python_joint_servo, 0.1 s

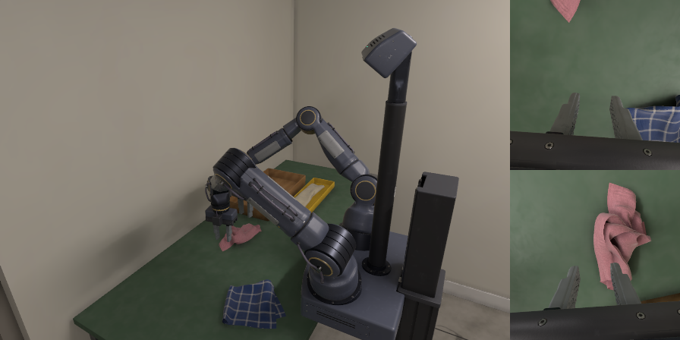R joints -2 50 13 83 -36 58 -47, 543 -125 151, 0 1 -100, 98 -18 0, 38. L joints -6 52 17 85 -39 58 -38, 525 67 150, 0 0 -100, -99 -17 0, 38. Torso joints 584. Base. Camera -178 971 922, 48 -78 -40, -86 -51 -4
right.servo_j([-0.030, 0.871, 0.232, 1.448, -0.625, 1.005, -0.818])
right.gripper.move(0.038)
left.servo_j([-0.107, 0.908, 0.289, 1.476, -0.681, 1.007, -0.660])
left.gripper.move(0.038)
torso.move(0.584)
base.move(0.000, 0.000, 0.000)

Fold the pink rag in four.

right.servo_j([-0.030, 0.867, 0.232, 1.452, -0.625, 1.003, -0.816])
left.servo_j([-0.107, 0.905, 0.289, 1.481, -0.681, 1.006, -0.658])
base.move(0.034, -0.035, 0.000)
